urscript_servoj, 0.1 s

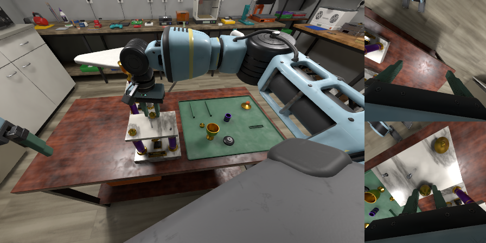R joints 130 20 -96 85 98 -88 95, 557 -74 182, 0 0 -100, 51 86 0, 34. L joints 127 54 -79 111 -81 103 -122, 477 264 247, 0 0 -100, 0 100 0, 110. Torso joints 343. Base. Head -26 49. Camera 205 -34 520, 59 -28 -76, -44 -90 0
servoj([2.2623, 0.3491, -1.6707, 1.4776, 1.7063, -1.5294, 1.6564]) # right
rq_move(176) # right
servoj([2.2192, 0.9369, -1.3861, 1.9302, -1.4204, 1.7953, -2.1257]) # left
rq_move(0) # left
set_torso([0.343])
set_base([0.000, 0.000, 0.0000])
set_head([-0.4514, 0.8592])

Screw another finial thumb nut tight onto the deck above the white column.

servoj([2.2341, 0.3487, -1.6368, 1.4759, 1.6779, -1.5553, 1.1802]) # right
servoj([2.2174, 0.9370, -1.3876, 1.9307, -1.4217, 1.7943, -2.1258]) # left
